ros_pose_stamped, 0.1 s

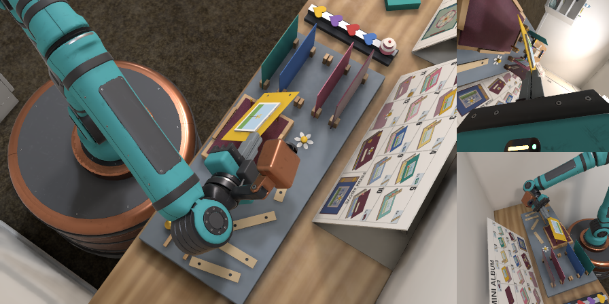R 514 -166 182, 26 90 -35, -55 43 72, 0. Base. Camera 584 -568 1140, -11 36 -93, 98 17 -5
pose: {position: {x: 0.5142, y: -0.1659, z: 0.1820}, orientation: {x: -0.173, y: 0.802, z: 0.504, w: 0.269}}
gripper: {position: 0.0004}
base: {forward: 0.0000, left: 0.0000, turn_left: 0.000}

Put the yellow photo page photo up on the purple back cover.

pose: {position: {x: 0.5113, y: -0.1740, z: 0.1756}, orientation: {x: -0.104, y: 0.813, z: 0.536, w: 0.203}}
gripper: {position: 0.0001}
base: {forward: 0.0000, left: -0.0001, turn_left: 0.000}
